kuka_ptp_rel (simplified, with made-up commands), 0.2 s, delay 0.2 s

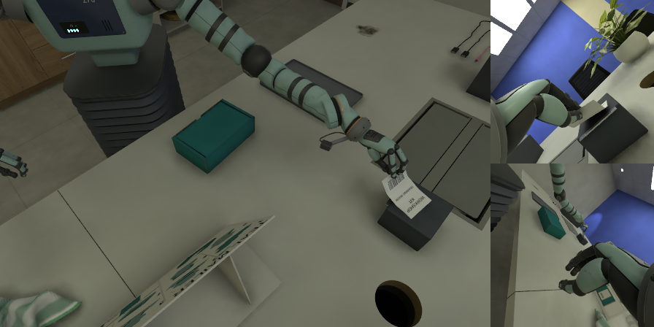R joints 40 44 -18 95 129 -93 -31, 484 -151 886, -1 35 -94, -1 94 35, 19, tips 12 24 105, 18 55 105, 3 55 105. L joints 28 49 24 52 18 -17 24, 569 750 875, 52 43 -73, -57 -46 -68, 0, tips 13 -34 104, 19 -41 105, 3 -45 104. Torso joints 207. Base. Camera 966 383 1470, -61 3 -79, 8 100 -3

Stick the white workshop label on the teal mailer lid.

R: GRIP(18.5)
L: PTP_REL {A1 -6.87, A2 -4.79, A3 4.52, A4 16.03, A5 0.16, A6 -9.79, A7 4.02}
